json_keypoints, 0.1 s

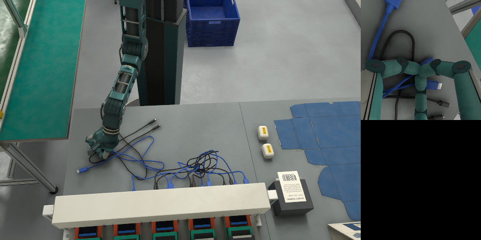R 451 -30 8, 13 -51 -85, -74 -62 26, 1, tips 0 -11 138, 4 2 135, -9 5 134. Base. Camera 838 427 1086, -50 -15 -85, -35 94 4
{"arm": {"points": [435.3, 30.5, 109.7, 458.2, -24.0, 4.8, 442.9, -37.0, 10.2], "thumb": [0.0, -10.7, 137.6], "index": [4.1, 2.4, 134.8], "middle": [-9.3, 5.4, 134.1]}, "base": [0.0, 0.0, 0.000]}

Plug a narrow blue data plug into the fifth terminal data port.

{"arm": {"points": [435.3, 27.7, 114.3, 458.8, -27.3, 9.8, 443.6, -40.1, 15.2], "thumb": [0.0, -1.5, 131.0], "index": [-3.0, -1.5, 128.4], "middle": [0.2, -0.3, 128.6]}}
